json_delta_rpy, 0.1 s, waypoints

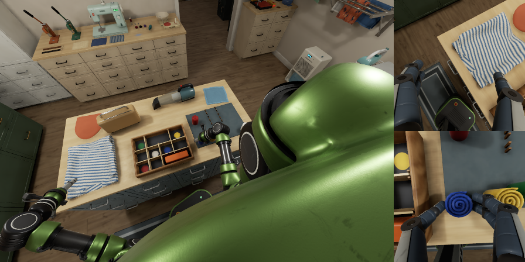R 421 -307 75, 34 -8 -94, -24 -97 0, 48, tips 0 -33 146, 12 32 147, -12 32 147. L 466 433 245, 40 32 -86, 63 -77 1, 126, tips 0 75 145, 12 -74 147, -12 -74 147. Base. Head -34 60. Camera 89 -38 933, 41 -28 -87, -56 -83 0

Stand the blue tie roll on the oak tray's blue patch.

{"right": {"rotation": {"roll": -0.3, "pitch": 0.1, "yaw": -0.1}, "grip": 0.24, "thumb": {"thumb_x": 0.0, "thumb_y": 12.2, "thumb_z": -3.1}, "index": {"index_x": 0.0, "index_y": -10.5, "index_z": -2.3}, "middle": {"middle_x": 0.0, "middle_y": -9.0, "middle_z": -2.1}}, "left": {"position": {"x": 0.1, "y": -0.3, "z": 0.0}, "rotation": {"roll": -0.1, "pitch": -0.1, "yaw": -0.5}}, "base": {"forward": -0.2, "left": 0.1, "turn_left": 0.0}, "head": {"pan": 0.7, "tilt": -0.1}}
